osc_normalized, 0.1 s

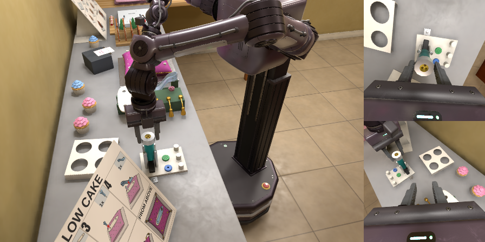R 506 -52 230, 59 43 -68, 59 -80 0, 36. L 592 163 136, 1 0 -100, -96 28 -1, 45. Base. Camera 816 735 740, -39 -64 -66, -85 52 -1

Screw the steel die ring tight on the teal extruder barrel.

[0.000, 0.000, 0.000, 0.000, 0.000, 0.000, 0.35, -0.001, 0.002, 0.000, 0.000, 0.000, 0.000, -0.02, 0.000, 0.000, 0.000]
